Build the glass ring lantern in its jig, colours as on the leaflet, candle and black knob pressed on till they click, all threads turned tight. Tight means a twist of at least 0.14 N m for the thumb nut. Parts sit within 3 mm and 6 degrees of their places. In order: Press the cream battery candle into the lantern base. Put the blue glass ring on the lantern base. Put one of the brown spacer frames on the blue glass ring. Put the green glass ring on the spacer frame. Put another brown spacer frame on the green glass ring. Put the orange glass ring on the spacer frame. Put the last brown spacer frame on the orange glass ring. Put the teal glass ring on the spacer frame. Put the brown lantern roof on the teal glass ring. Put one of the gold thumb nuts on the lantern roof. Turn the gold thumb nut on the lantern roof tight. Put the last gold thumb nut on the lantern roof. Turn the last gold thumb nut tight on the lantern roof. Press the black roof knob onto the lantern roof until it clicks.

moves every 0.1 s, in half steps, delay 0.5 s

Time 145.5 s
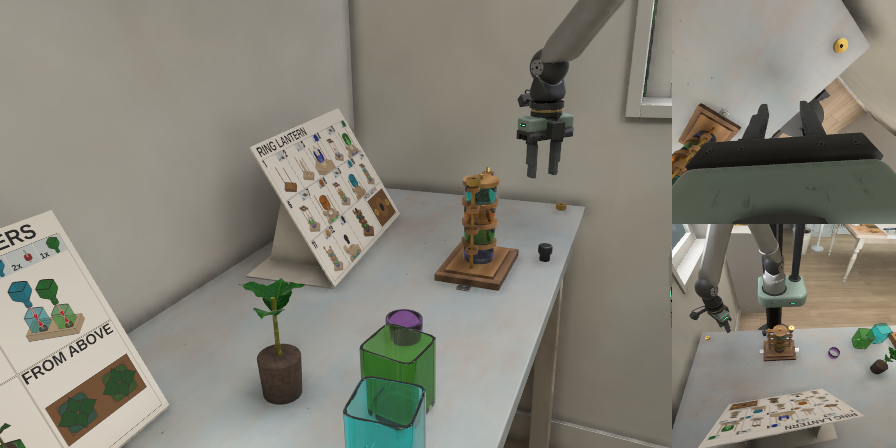C520 R612595564500600499590501544045e642474506

R535538539502472500500
R517536521502486500500
R508534506
R498522500
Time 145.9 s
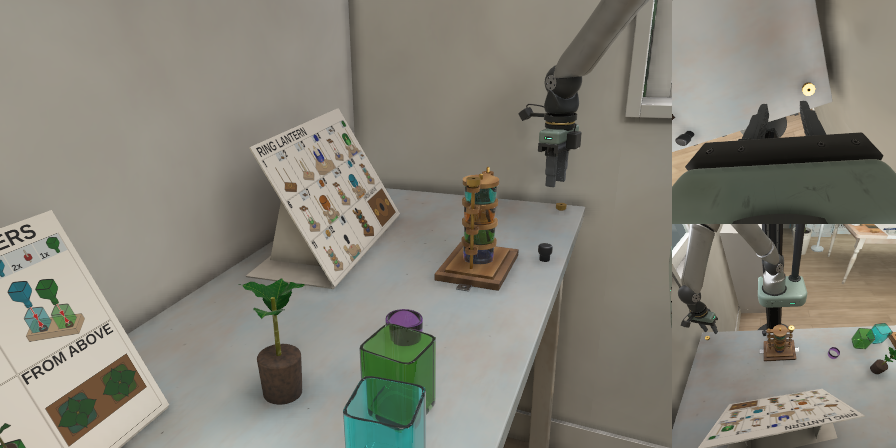C520 R625605581500600499562501578045e650483522

R500510500
R500504500
hold
hold
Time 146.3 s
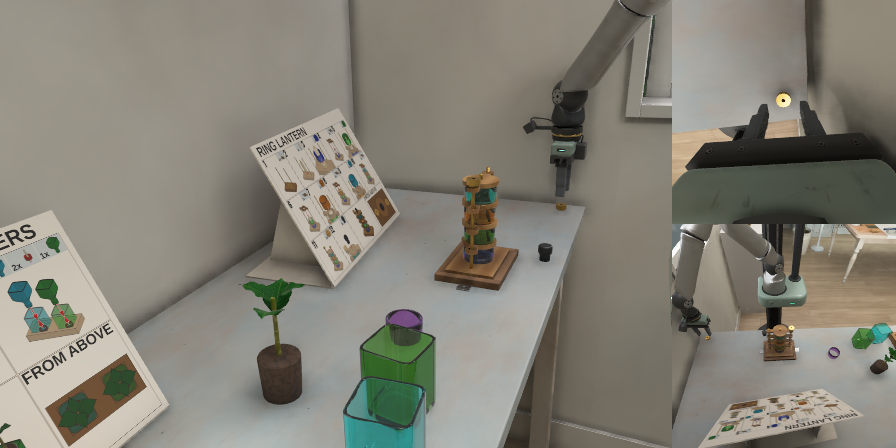C520 R630614586500600499552500586045e653489528

hold
R500508500500488500500
R500516498500478500500
R500522498500478500500
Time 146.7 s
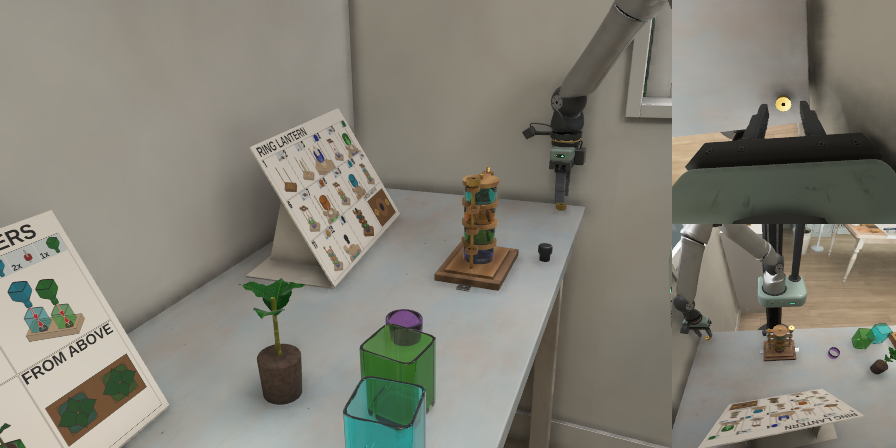C520 R630615586500600500552500585045e652490529

R500522498500484500500
R500518498500492500500
R500512500
R500508500
hold
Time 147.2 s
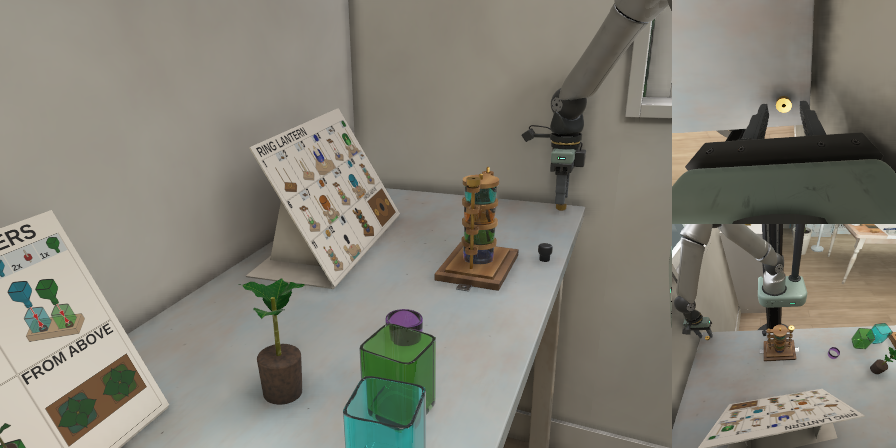C520 R630617586501600500543500590045e653491531

R500502500
R498502500500500500473
hold
hold
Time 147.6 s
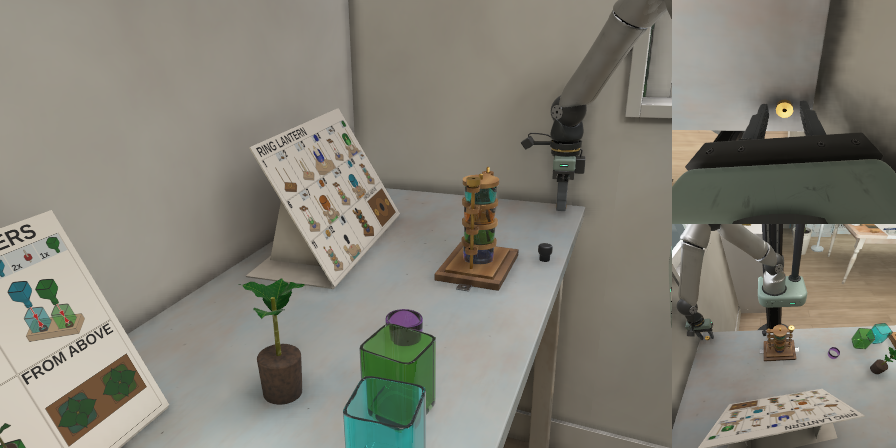C520 R630621586501600500538500592045e653493532

hold
hold
R500500500500500500493
R500500500500500500504
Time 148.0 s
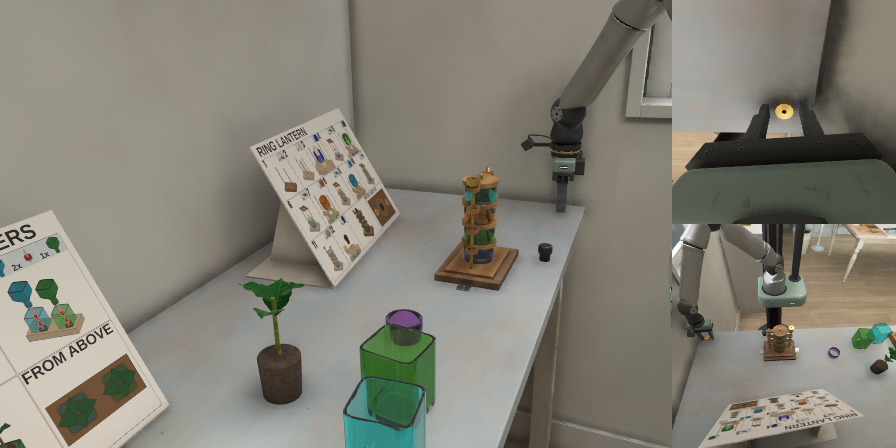C520 R630621586501600500538500592023e653493532

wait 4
R500484500500498500500
R496466496500494500500
R481454479500482500500
R465450463500470500500
R454444452500456500500
R446440444500446500500
R442440440498438500500
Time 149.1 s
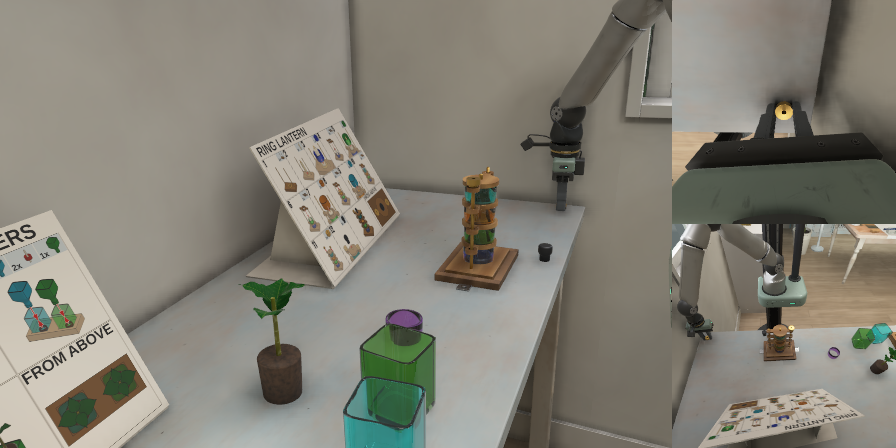C520 R630619586501600500537500593023e653491531

R440442440498432500500
R440444440500430500500
R442444442500428500500
R444446442498428500500
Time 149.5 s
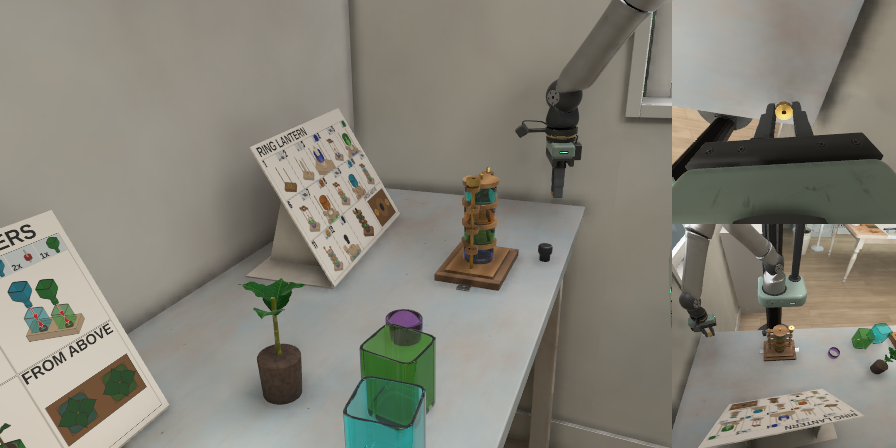C520 R622607577500600500511500599023e652482521

R446448444498428500500e505482466
R446448444500428500500e505484468
R446448444500428500500
R442448444498428500500
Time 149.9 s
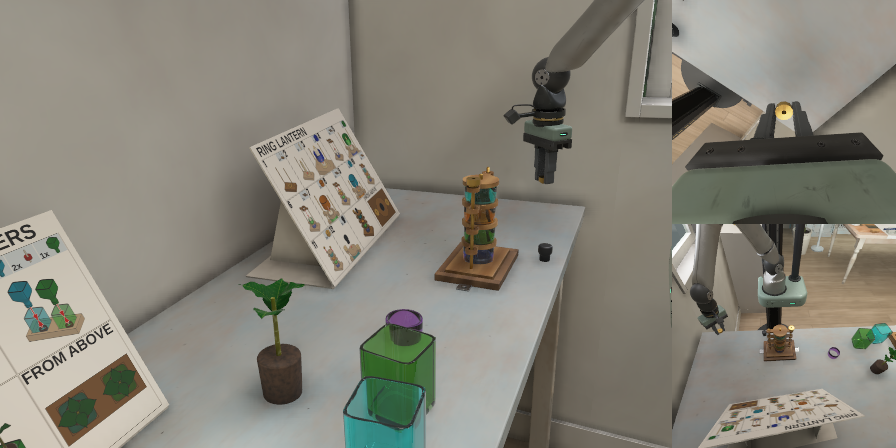C520 R609595564501600501460499592023e652475510

R440448442498428500500
R440448440498430502500
R438450438500432502500
R436452436500434500500
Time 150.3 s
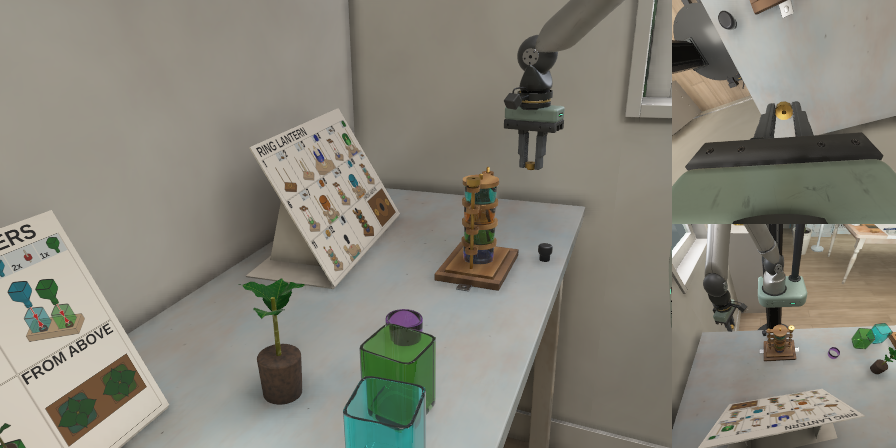C520 R597583551501600501417500556023e652471502

R436454434500440500500
R440468438498450500500
R448484448498462500500
R467508469500476500500
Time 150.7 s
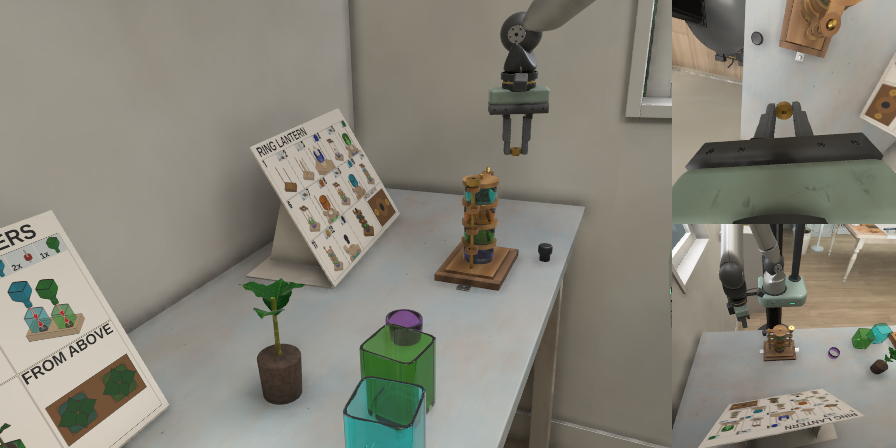C520 R584571538500600501400500505023e651469496

R486522488500488500500
R496522496
R500512500
hold
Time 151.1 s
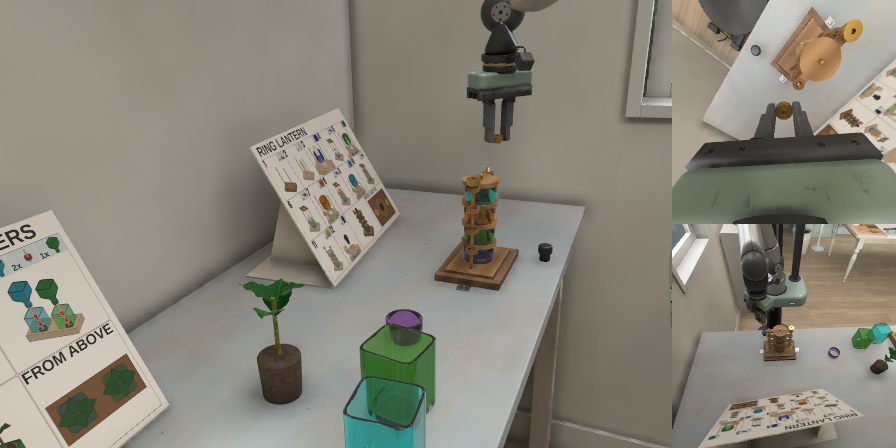C520 R570563524500600500407500464023e648469495

hold
hold
R500502500
hold
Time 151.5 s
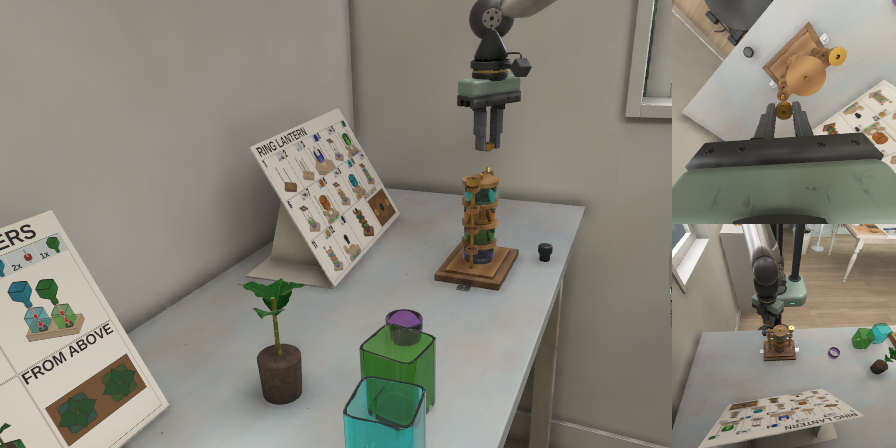C520 R567566521500600500410500456023e646470498

R500500500
hold
hold
hold
R500504500
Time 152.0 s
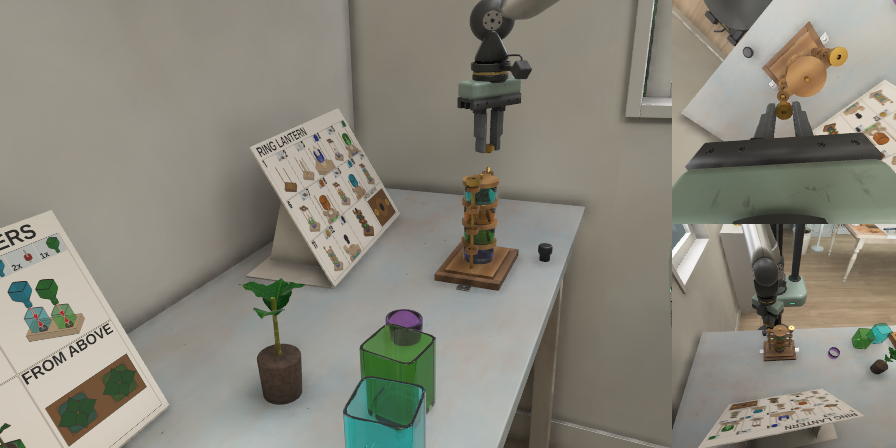C520 R567567521500600500410500456023e646470498

R502510500
R502512500
R502510498500498500500
R500510498
R500512500
R500512502
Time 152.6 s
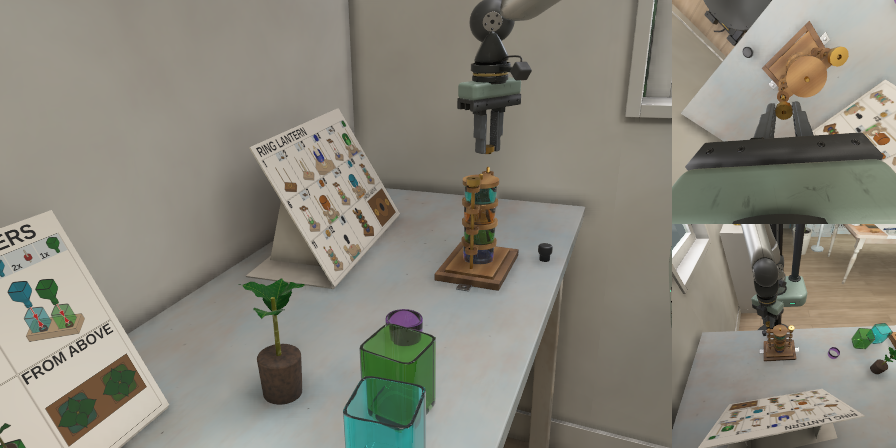C520 R567568521500600500410500456023e646470499

R500510500
R500510500
R500510500
R500512500
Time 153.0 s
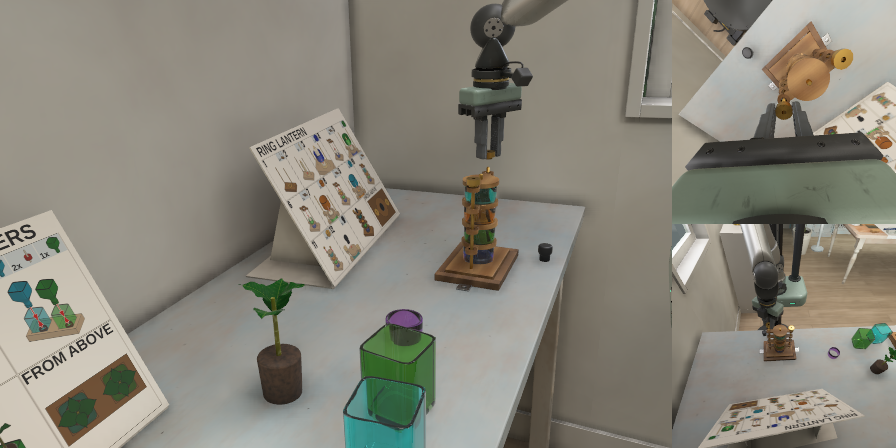C520 R568571521500600500411500455023e645471500

R500512500
R500510500
R500510500
hold
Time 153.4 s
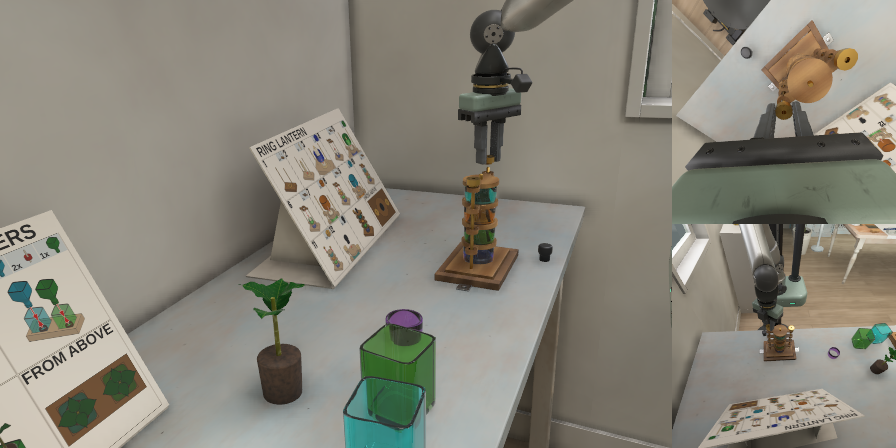C520 R568573521500600500411500455023e645471501

R500500500
hold
hold
hold
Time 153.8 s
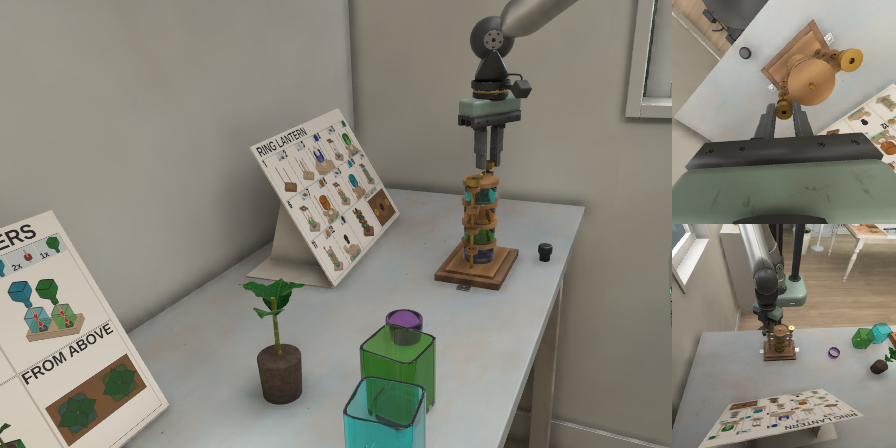C520 R568575521500600500411500455023e644472502

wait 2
R500500500500546500500
R500500500500590500500
R500500500500604500500
R500500500500604500500
R500500500500606500500
R500500500500606500500
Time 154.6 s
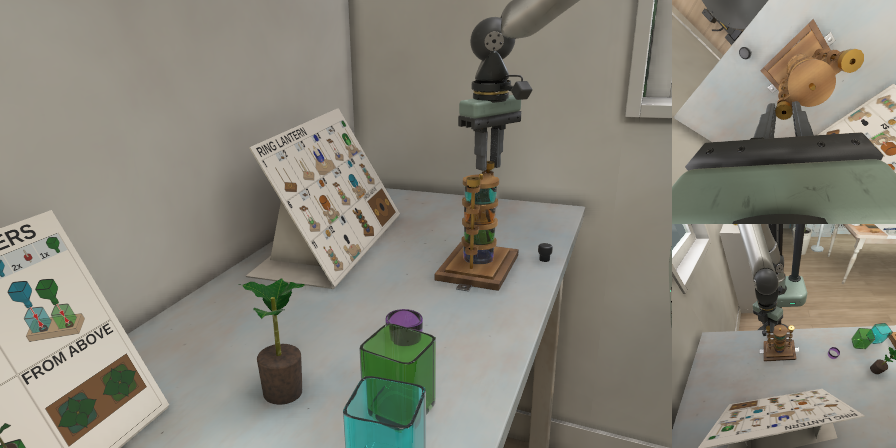C520 R568575521500600500409500459023e644471501

R500500500500606500500
R500500500500606500500
R500500500500606500500
R500500500500604500500
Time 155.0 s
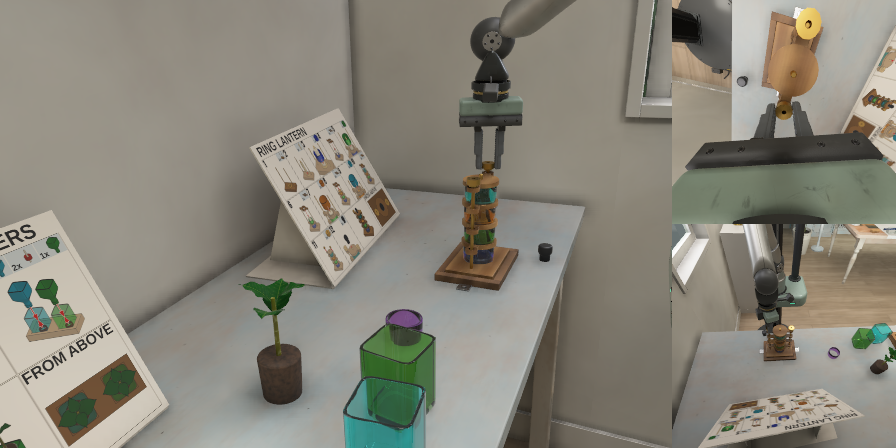C520 R568575521500600500407500536023e640469494

R502500500500604500500
R502500500500606500500e496498492
R500500500500606500500
R500500500500606500500
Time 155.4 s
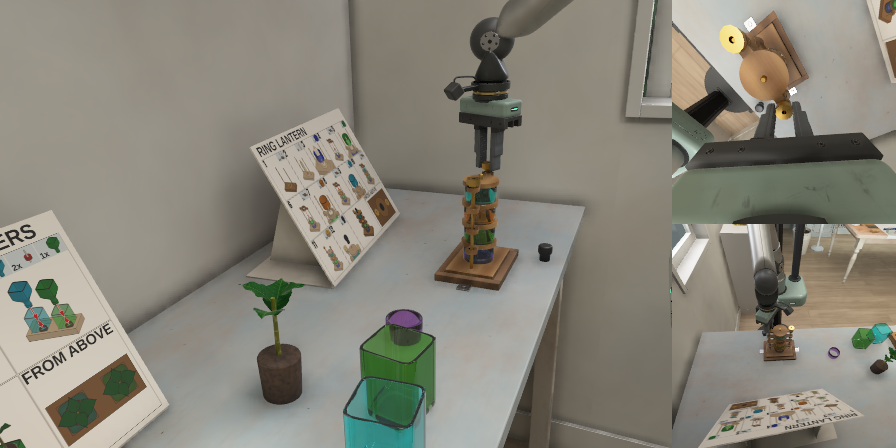C520 R568575521500600500462500592023e638468490

R500500500500606500500
R500500500500606500500
R500500500500604500500
R500500500500604500500
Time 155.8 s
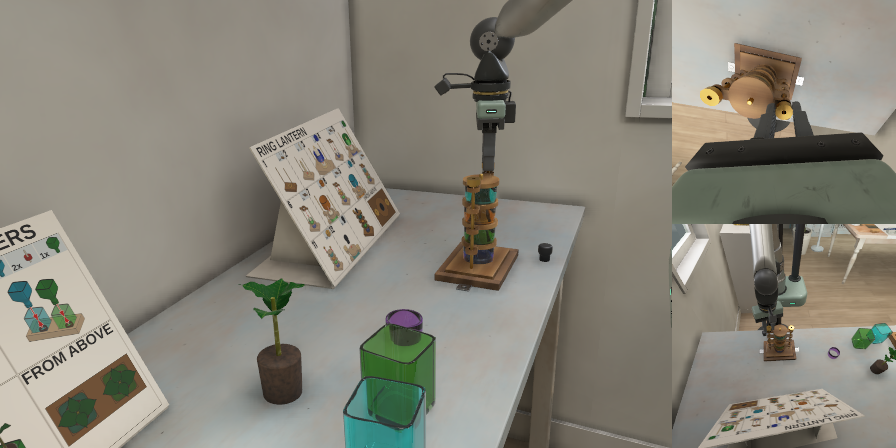C520 R568575521500600500540500592023e636468488

R500500500500606500500
R500500500500606500500
R500500498500606500500
R500500500500606500500
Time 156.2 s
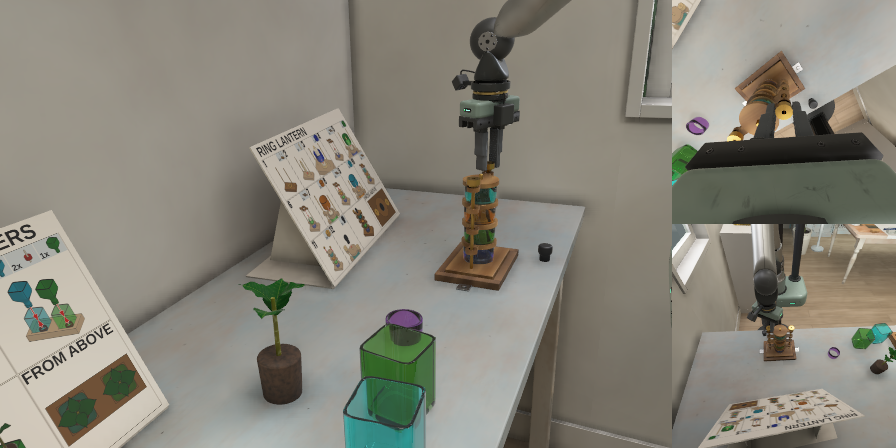C520 R568575521500600500594500535023e634468485

R500500500500606500500e498500498
R500500500500606500500
R500500500500606500500
R500500500500598500500
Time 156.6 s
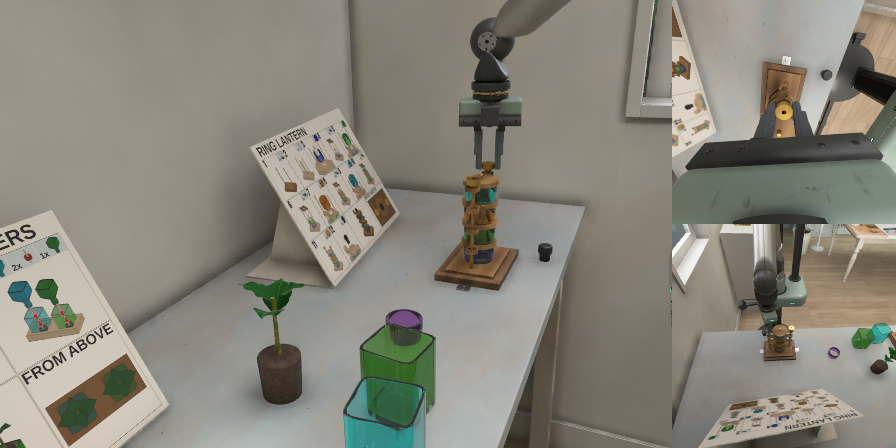C520 R568575521500600500590500457023e633467483

R498500500500560500500
R498500500500522500500
hold
R500500500
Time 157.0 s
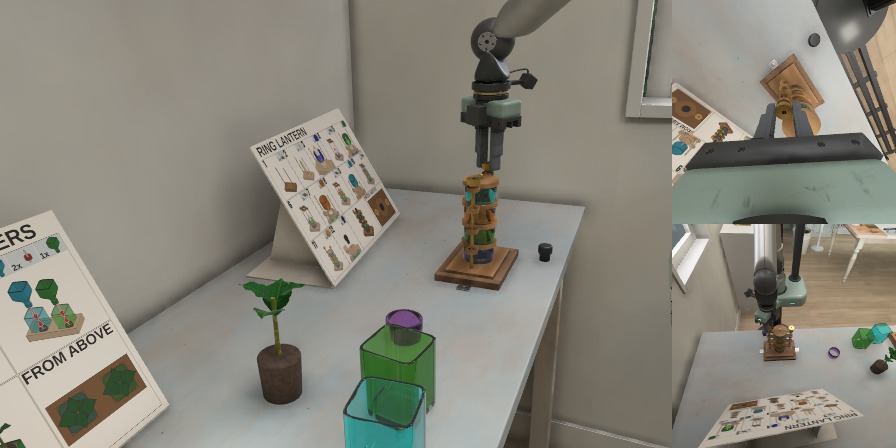C520 R568575521500600500531500405023e632467481

R500500500500500500510
hold
hold
hold
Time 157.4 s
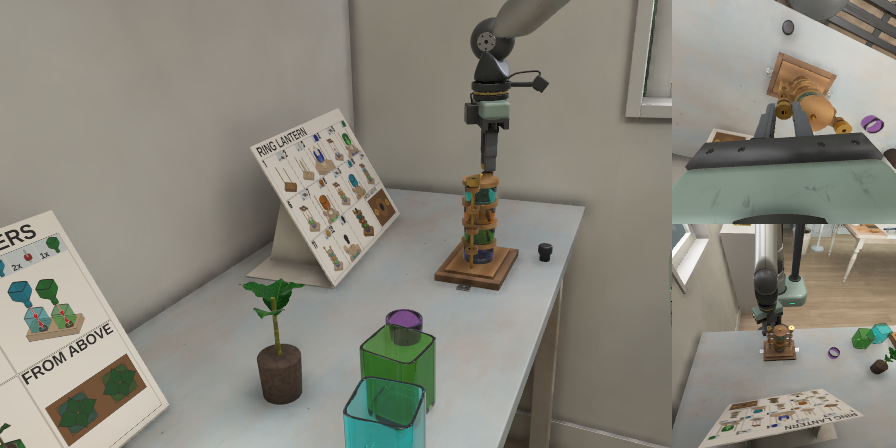C520 R568575521500600500494500400023e632467481

R500500500500492500500
R500500500500454500500
R500500500500414500500
R500500500500396500500
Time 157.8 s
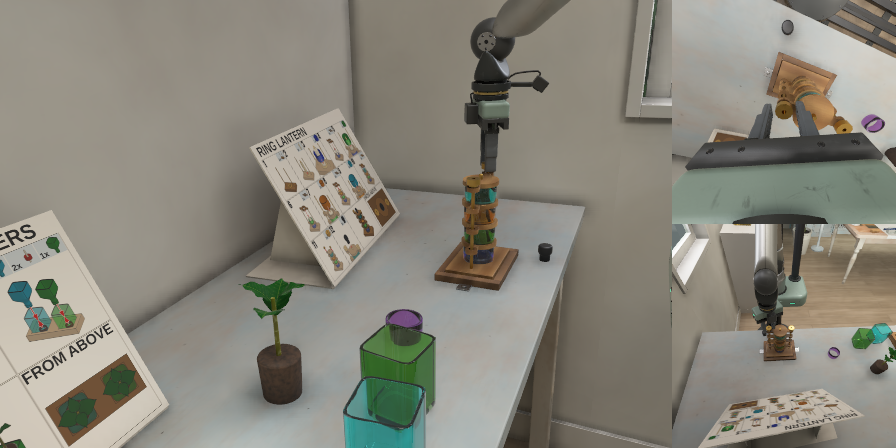C520 R568575521500600500494500400033e632467481

R500500500500394500500
R500500500500394500500
R500500500500394500500
R500500500500394500500
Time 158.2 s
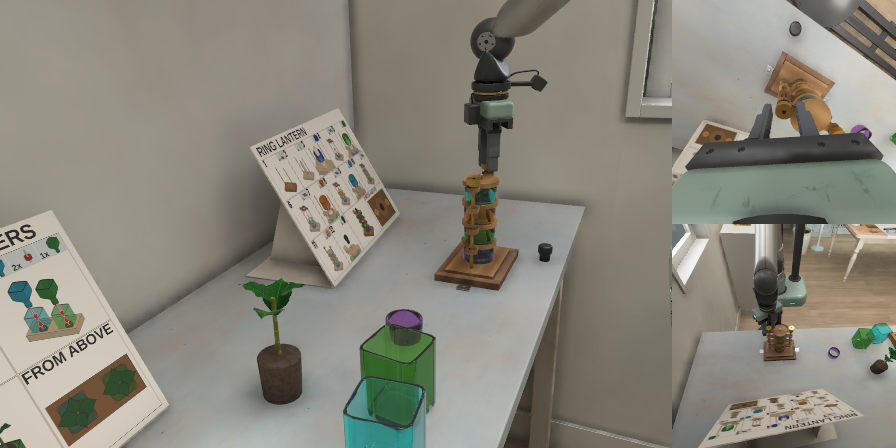C520 R568575521500600500527500404033e632467481

R500500500500394500500e507502516
R500500500500392500500
R502500500500392500500
R500500498500394498500
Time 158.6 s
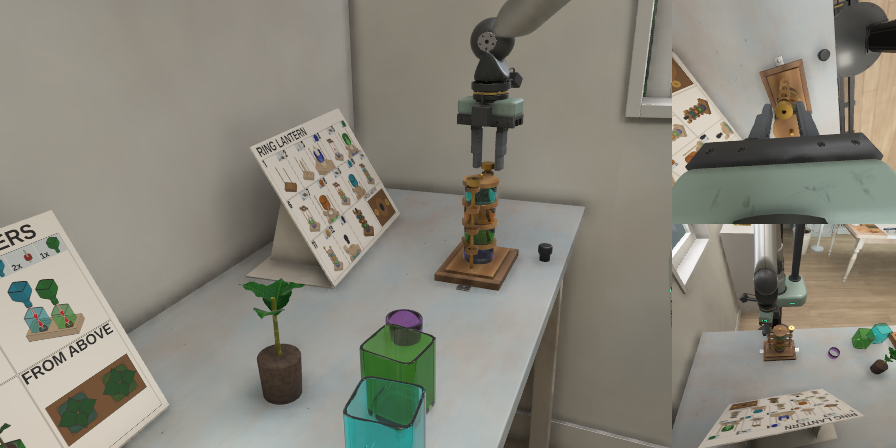C520 R568575521500600500588500453033e633467483

R500500500500394498500
R500500502500394500500
R500500500500394500500
R500500500500394500500
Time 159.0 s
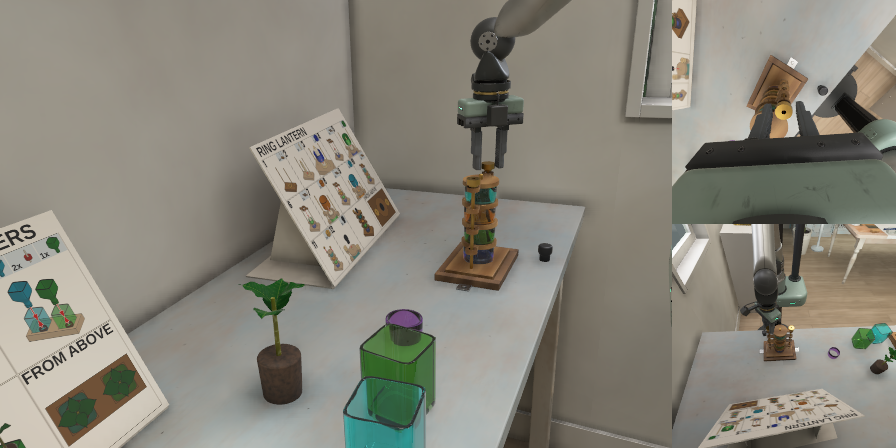C520 R568575521500600500595500533033e635467485

R500500500500394500500e511504518
R500500500500392500500
R500502502500394500500
R500500500500394500500
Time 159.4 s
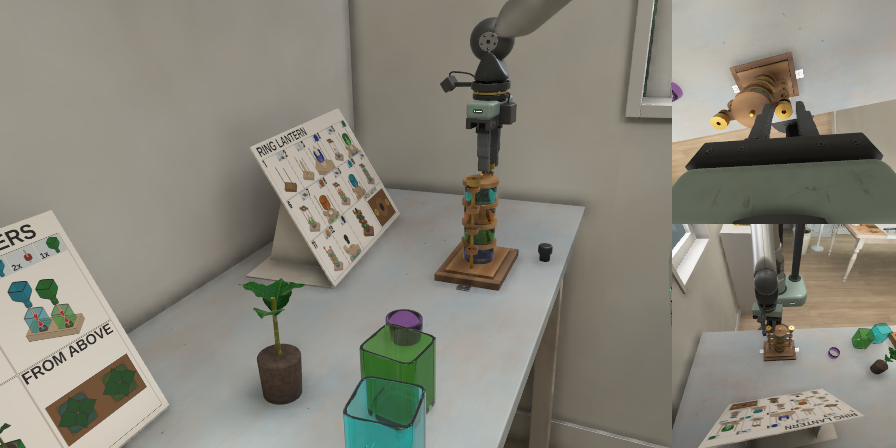C520 R568575521500600500542500591033e636468487

R500500500500394500500
R500500500500394500500
R500500500500394500500
R500500500500394500500
